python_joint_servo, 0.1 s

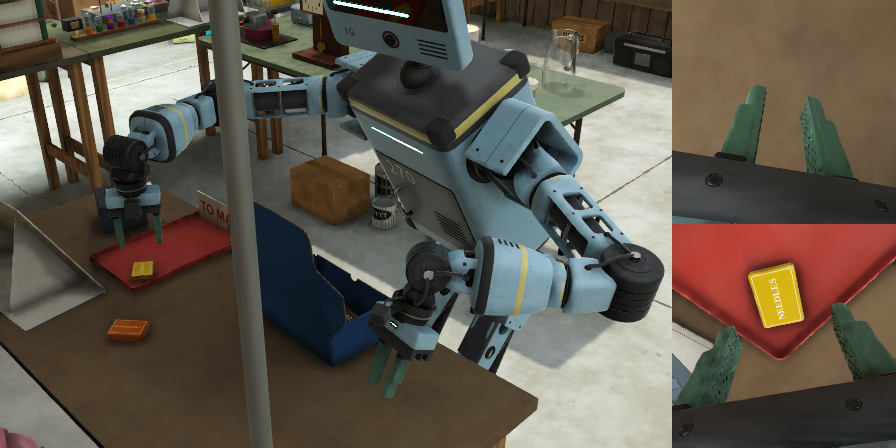R joints 114 40 -90 67 -91 88 -37, 624 -328 91, -1 0 -100, -90 43 1, 69. L joints 73 75 -45 121 66 -77 42, 494 393 115, 42 0 -91, 0 -100 0, 28. Torso joints 400. Base. Camera 1093 1191 956, -48 -74 -48, -83 55 -2
right.servo_j([1.990, 0.696, -1.572, 1.171, -1.590, 1.528, -0.652])
right.gripper.move(0.069)
left.servo_j([1.280, 1.317, -0.793, 2.104, 1.149, -1.352, 0.728])
left.gripper.move(0.028)
torso.move(0.400)
base.move(0.000, 0.000, 0.000)

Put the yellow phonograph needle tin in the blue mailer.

right.servo_j([1.957, 0.683, -1.577, 1.140, -1.604, 1.494, -0.660])
left.servo_j([1.280, 1.318, -0.794, 2.103, 1.149, -1.350, 0.727])
